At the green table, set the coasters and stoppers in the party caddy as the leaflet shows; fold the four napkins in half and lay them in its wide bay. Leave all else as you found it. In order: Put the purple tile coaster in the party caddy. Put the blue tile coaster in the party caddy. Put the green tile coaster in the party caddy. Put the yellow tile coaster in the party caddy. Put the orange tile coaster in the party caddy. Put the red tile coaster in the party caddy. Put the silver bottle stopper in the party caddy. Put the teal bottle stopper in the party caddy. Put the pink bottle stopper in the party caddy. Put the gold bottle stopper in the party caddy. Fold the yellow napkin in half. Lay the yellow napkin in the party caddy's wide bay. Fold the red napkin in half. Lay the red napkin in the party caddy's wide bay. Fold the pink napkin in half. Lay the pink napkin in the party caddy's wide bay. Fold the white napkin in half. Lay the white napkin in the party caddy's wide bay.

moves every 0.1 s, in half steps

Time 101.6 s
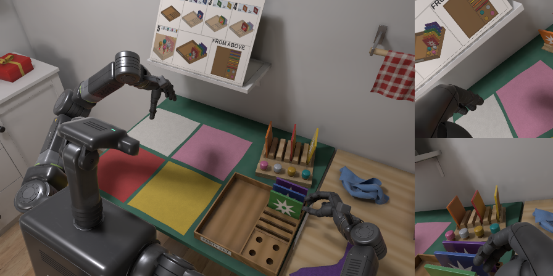C543 R571710399432558545551492586016t515532624i524563625m506563625r490540566l479539559e546687293 L458664468500600500448500414096t515512623i521394624m504394625r487393622l472396602e383661466

hold
R498488499500504500500t500498500i500501500m500501500
R499478502500508500500t500497500i500503500m500503500
R501462507498516499500t500496500i500504500m500504500
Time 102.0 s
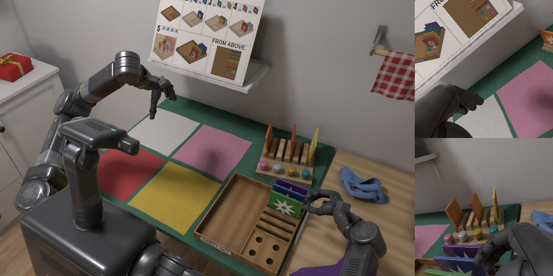C543 R571707399434558548554493584020t515530624i524564625m506565625r490540566l479539559e546685292 L458664468500600500448500414096t515512623i521394624m504394625r487393622l472396602e383661466

R503452512496522500500i500502500m500502500
R504454524494530499500t500496500i500503500m500503500
R505462536494534499500
R508476548494536499500t500498500
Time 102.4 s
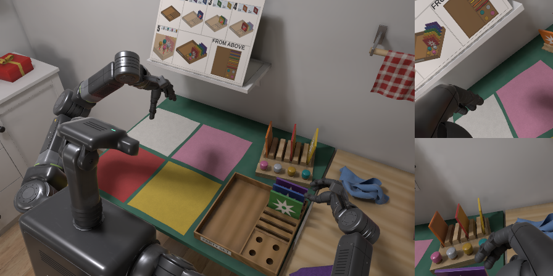C543 R573699406445560558570496571027t515526624i524568625m506568625r490540566l479539559e546682291 L458664468500600500448500414096t515512623i521394624m504394625r487393622l472396602e383661466

R513488557493538501500e516554536
R514496560493538501500e519550549
R513496557494536499500e518544555
R512498559494536499500e517544563
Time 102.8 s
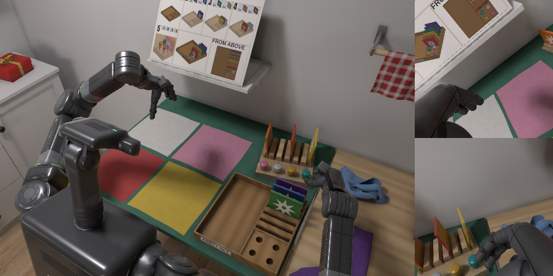C543 R577699418461563567586499551028t515525624i524568625m506568625r490540566l479539559e549692300 L458664468500600500448500414096t515512623i521394624m504394625r487393622l472396602e383661466

R513498561494538499500e516546578
R512496563494540499500
R515498562492540498500
R515498562492540498500
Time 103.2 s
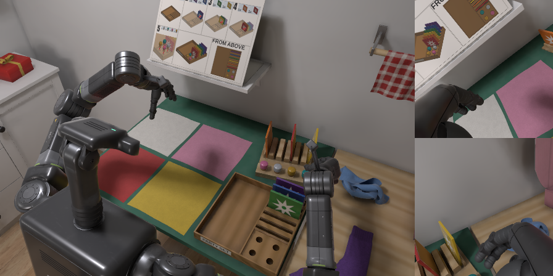C543 R581699432480567572597501526028t515525624i524568625m506568625r490540566l479539559e552700317 L458664468500600500448500414096t515512623i521394624m504394625r487393622l472396602e383661466

R514498564492540498500
R511498565494540499500
R511498565494540499500
R514498564494538499500
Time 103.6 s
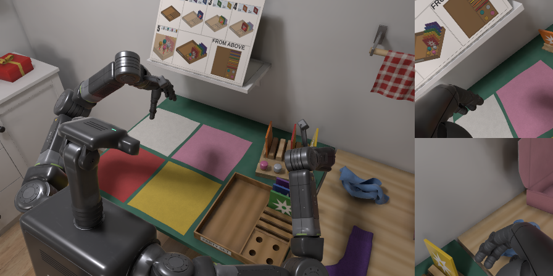C543 R584699445500570571600502498028t515525624i524568625m506568625r490540566l479539559e552703339 L458664468500600500448500414096t515512623i521394624m504394625r487393622l472396602e383661466

R512498563492538498500
R512504559492534498500
R509508555495530497500
R510518544496522498500e477488562
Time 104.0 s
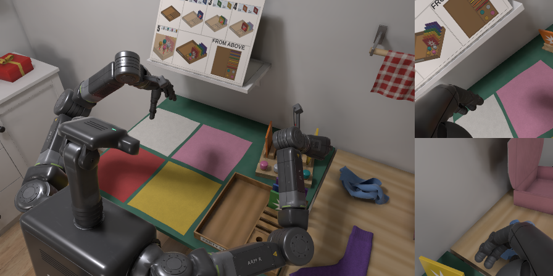C543 R588701457516573566597501475028t515525624i524568625m506568625r490540566l479539559e547701359 L458664468500600500448500414096t515512623i521394624m504394625r487393622l472396602e383661466

R507524537498514499500
R509528528498510499500
R507528528498508499500
R505524522
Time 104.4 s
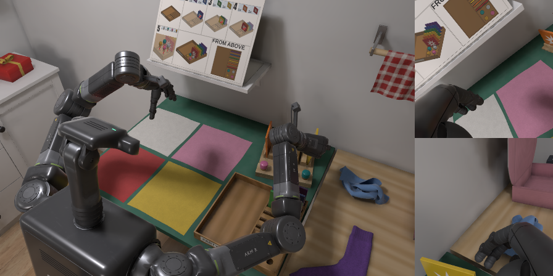C543 R590707464521574564595500469028t515525624i524568625m506568625r490540566l479539559e543701367 L458664468500600500448500414096t515512623i521394624m504394625r487393622l472396602e383661466

R503520517500504500500
R503516512
R501512512
R502510510
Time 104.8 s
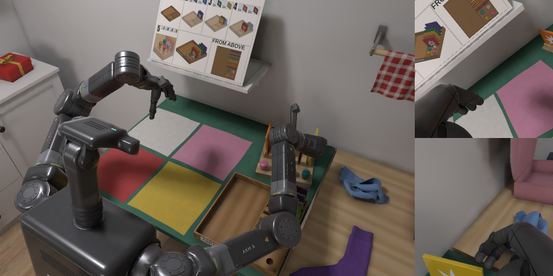C543 R591711467522574563595500467028t515525624i524568625m506568625r490540566l479539559e541701371 L458664468500600500448500414096t515512623i521394624m504394625r487393622l472396602e383661466

R502510510
R504512511
R502512510
R502510510
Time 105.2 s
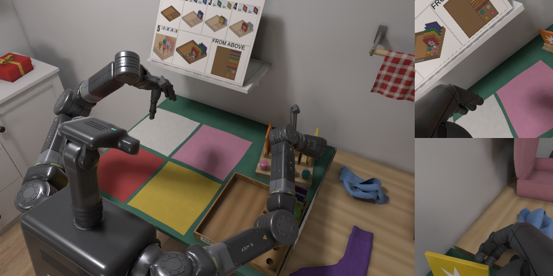C543 R592714469522574563595500467028t515525624i524568625m506568625r490540566l479539559e540702373 L458664468500600500448500414096t515512623i521394624m504394625r487393622l472396602e383661466

R501508507
R500504504
R498502504
hold
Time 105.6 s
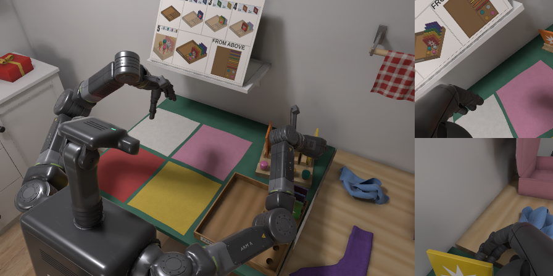C543 R592715471522574563595500467028t515525624i524568625m506568625r490540566l479539559e539702374 L458664468500600500448500414096t515512623i521394624m504394625r487393622l472396602e383661466

hold
R499496497
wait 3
Rt500506500i500495500m500496500
hold
Ri500495500m500496500
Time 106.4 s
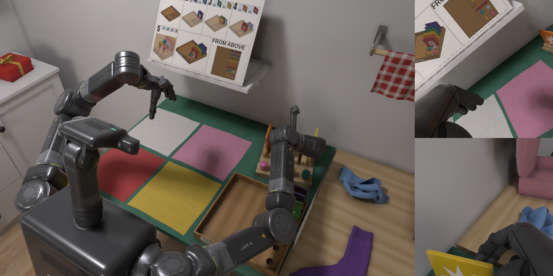C543 R592715471522574563595500467021t515529624i524565625m506565625r490540566l479539559e539702374 L458664468500600500448500414096t515512623i521394624m504394625r487393622l472396602e383661466

Rt500504500i500495500m500496500
Rt500504500i500495500m500496500
Rt500504500i500494500m500496500
Rt500505500i499494500m500495500
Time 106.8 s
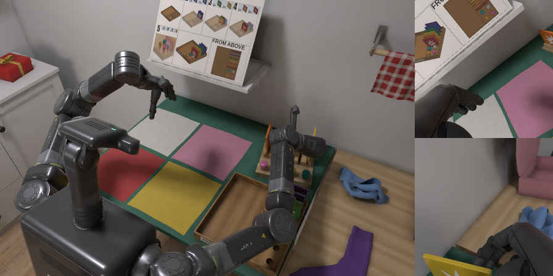C543 R592715471522574563595500467011t515534624i524559626m506561625r490540566l479539559e539702374 L458664468500600500448500414096t515512623i521394624m504394625r487393622l472396602e383661466

Rt500505500i499494500m500496500
Rt500505500i500494500m500495500
Rt500500499i500499499m500495500
Rm500495500
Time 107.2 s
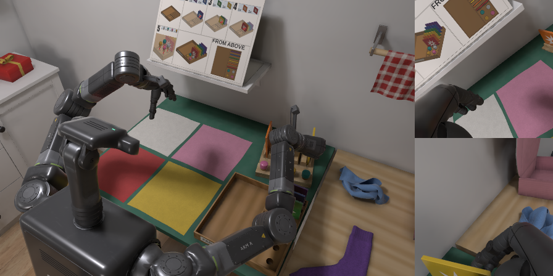C543 R592715471522574563595500467004t515536625i524555626m506555625r490540566l479539559e539702374 L458664468500600500448500414096t515512623i521394624m504394625r487393622l472396602e383661466

Rt500506499i499495499m500500499
Rt501512497i499493499m500499498r500500499l500500499
Rt501518495i498491497m500497497r500500497l501500497
Rt501518494i497490496m500494497
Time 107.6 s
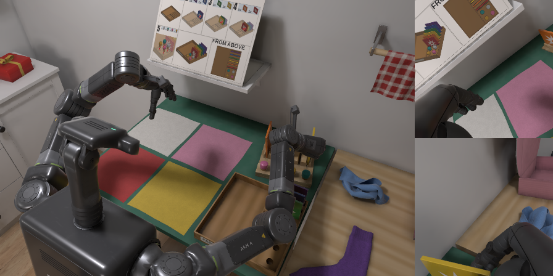C543 R592715471522574563595500467003t515537625i524554626m506555625r490540565l479539558e539702374 L458664468500600500448500414096t515512623i521394624m504394625r487393622l472396602e383661466

Rr500500497
Rr500500497l501500498
Ri498489496l500500498
Rr500500497l500500498
Rr500500497l500500498
hold
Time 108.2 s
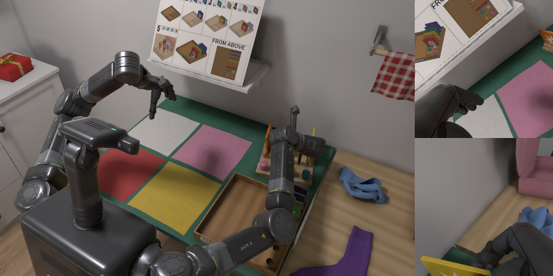C543 R592715471522574563594500467002t515537625i525554626m507555624r490540559l479539554e539702374 L458664468500600500448500414096t515512623i521394624m504394625r487393622l472396602e383661466

R498496499m499495498r500501498l500501498
R498492499
R499488497
R499484497t502517494r500501499l500501499
